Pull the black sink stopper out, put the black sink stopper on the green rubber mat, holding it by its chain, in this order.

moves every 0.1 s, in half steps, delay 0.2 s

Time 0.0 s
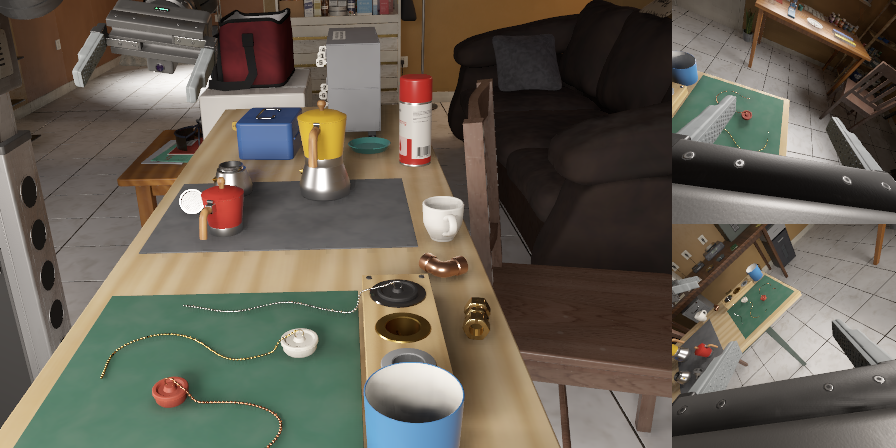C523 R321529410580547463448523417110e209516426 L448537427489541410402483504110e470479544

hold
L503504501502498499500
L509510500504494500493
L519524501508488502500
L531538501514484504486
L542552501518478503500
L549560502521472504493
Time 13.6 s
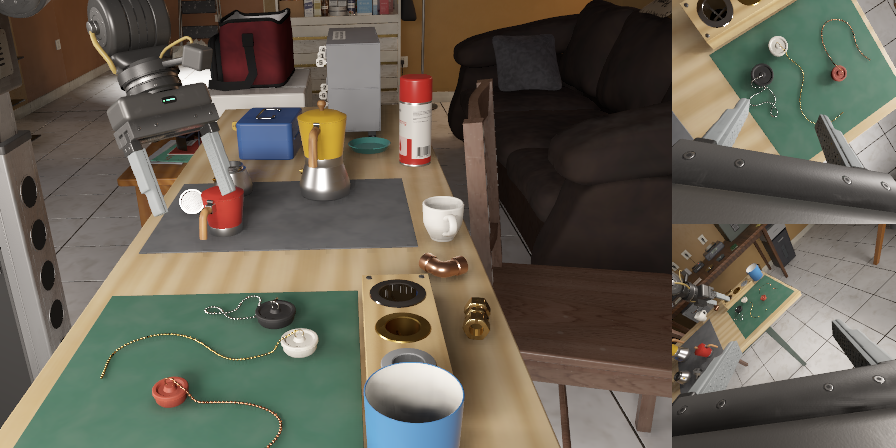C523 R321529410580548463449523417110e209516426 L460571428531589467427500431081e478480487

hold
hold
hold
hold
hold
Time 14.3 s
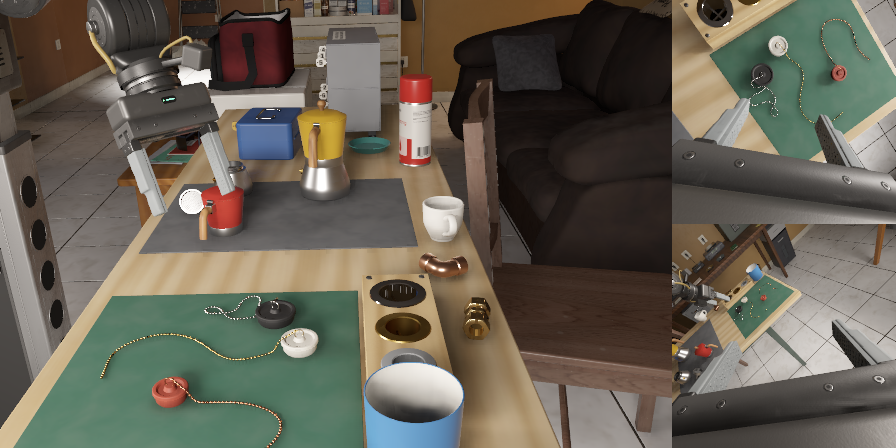C523 R321529410580548463449523417110e209516426 L460571428531589467427500431081e478480487

done
